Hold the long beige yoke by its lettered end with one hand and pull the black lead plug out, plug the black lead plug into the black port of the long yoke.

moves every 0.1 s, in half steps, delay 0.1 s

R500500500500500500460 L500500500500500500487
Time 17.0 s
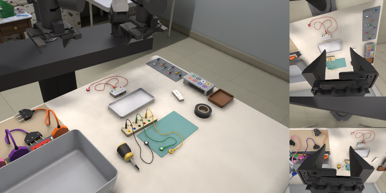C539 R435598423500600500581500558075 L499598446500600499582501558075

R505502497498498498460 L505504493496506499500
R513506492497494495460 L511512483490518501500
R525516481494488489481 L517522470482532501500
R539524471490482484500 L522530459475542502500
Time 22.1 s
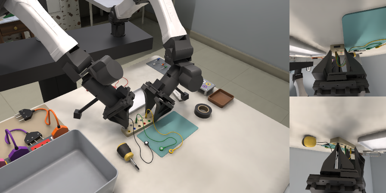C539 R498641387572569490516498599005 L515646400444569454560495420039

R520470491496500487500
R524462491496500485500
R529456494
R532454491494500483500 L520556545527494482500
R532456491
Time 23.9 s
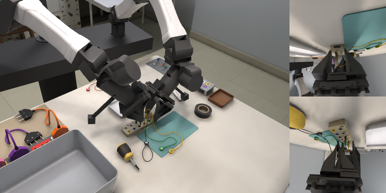C539 R510637390572568511486499599005 L515645399444568452560494420039

R500504502
hold
hold
hold
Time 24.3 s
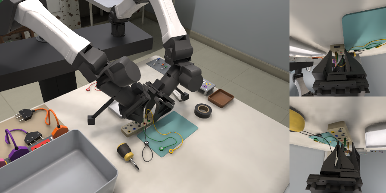C539 R510638390572569511486499599005 L515645399444568452560494420039

R499504504
R497506506
R497506506
R498504502
R500504502
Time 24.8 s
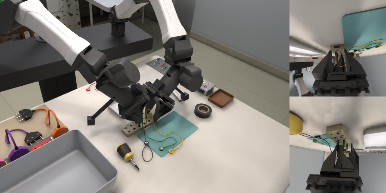C539 R509639391572569511486499599005 L515645399444568452560494420039

R500506502
R494508501500500502500
R492512503501500504500
R487520504501500508500
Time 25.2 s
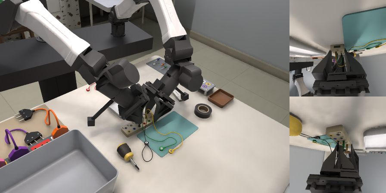C539 R509640391572568511486499599005 L515645399444568452560494420039

R483524506502500510500
R483524504
R483522506
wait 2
R475532506504502511500
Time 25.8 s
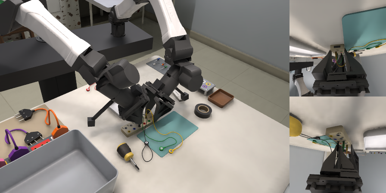C539 R509641391572569511486499599005 L515645399444568452560494420039

R469544507506502513500
R460558510507502519500
R452566509506504525500
R452564509506504527500
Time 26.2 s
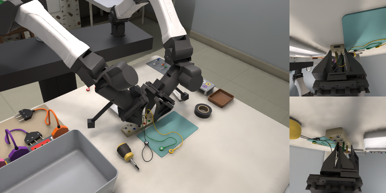C539 R509643391573568512486498599005 L515645399444568452560494420039

R454556509506502525500
R469538507504502517500
R483518506501502508500
R494504501499500504500
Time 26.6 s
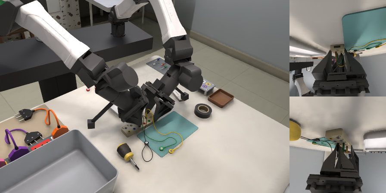C539 R509642391573567513486497599005 L515645399444568452560494420039

R500496498500500500500
R502496498
hold
hold
R500498500500500500510
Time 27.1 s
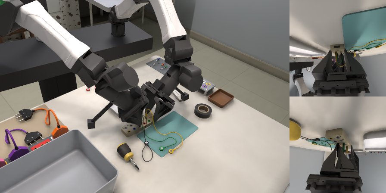C539 R509642391573567513485497599005 L515645399444568452560494420039

R500500500500500500508 L511528522513496492517
R500502498 L506514513507498495500
R499500496 L498496500500500500500
R490492497 L498494498498500500500
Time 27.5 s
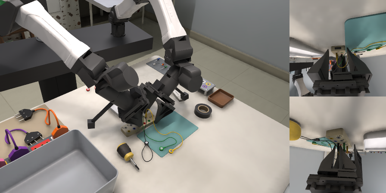C539 R509642391573567513485497599013 L515645400444568453560494420056

R480484497 L500494498
R472472496 L506486501
R469462493 L511474508
R467452491 L522454517
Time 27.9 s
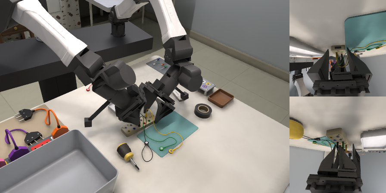C539 R506639390573568513485497599013 L516644400444568452560494421056

R468442487 L534436527
R472430482 L543426535
R477422478500500500517 L543428537
R481430481 L536440530
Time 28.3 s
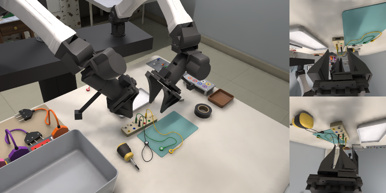C539 R500629388573567513486497599013 L521633404444568452560493420056

R486448486 L525456520
R493470491 L516474513
hold
hold
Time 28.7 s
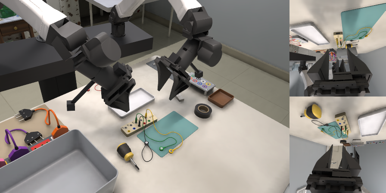C539 R498619385573567512486497599030 L527625409444568452560494420056

hold
hold
hold
hold
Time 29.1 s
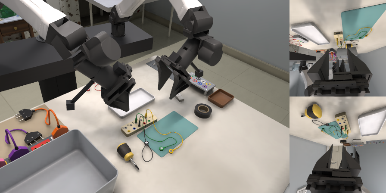C539 R497618384573568512486497599030 L527625409444568453560494421056

hold
hold
hold
hold
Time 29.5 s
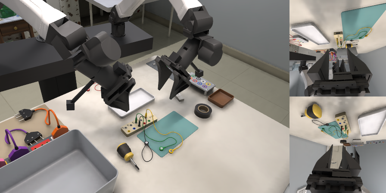C539 R497618384573568512486497599030 L527625409444568453560494421056

done
